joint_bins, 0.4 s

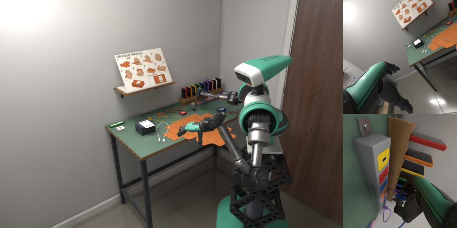R joints 37 54 -12 55 -19 -72 7, 419 -793 943, -61 -69 -40, 75 -66 0, 4, tips 18 34 106, 18 61 107, 7 45 63, -10 43 56, -22 41 51. L joints 6 49 46 132 86 -95 -6, 370 342 1124, 24 -13 -96, -84 46 -27, 96, tips 15 12 123, 21 -106 124, 4 -106 125, -13 -107 122, -28 -104 102. Torso joints 268. Base. Camera 199 1403 1763, 22 -88 -42, -97 -23 -4

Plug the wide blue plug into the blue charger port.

151 117 118 91 114 147 136 1 129 127 128 128 128 128 128 128 128 128 128 128 128 128 128 128 128 128 128 128 128 128 255 128 128 128 128 128 128 128 128 128 128 128 128 128 128 128 128 128 128 128
